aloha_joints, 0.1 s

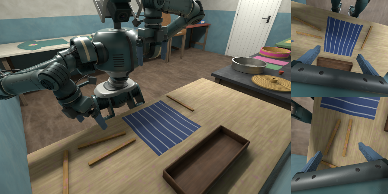R joints 54 78 -40 115 -75 96 -77, 370 -318 155, -1 31 -95, 91 40 12, 110. L joints 125 11 -87 91 -55 98 -96, 352 -23 325, 0 0 -100, 0 100 0, 110. Torso joints 367. Base. Camera 832 -419 525, -68 51 -52, 60 80 -1
[2.177, 0.194, -1.515, 1.592, -0.968, 1.715, -1.681, 1.00, 0.951, 1.356, -0.705, 2.011, -1.307, 1.675, -1.351, 1.00, 0.367, 0.000, 0.000, 0.000]

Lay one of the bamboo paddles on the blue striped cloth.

[2.176, 0.194, -1.515, 1.591, -0.967, 1.715, -1.681, 1.00, 1.104, 1.273, -0.908, 1.991, -1.358, 1.647, -1.189, 1.00, 0.367, 0.000, 0.000, 0.000]
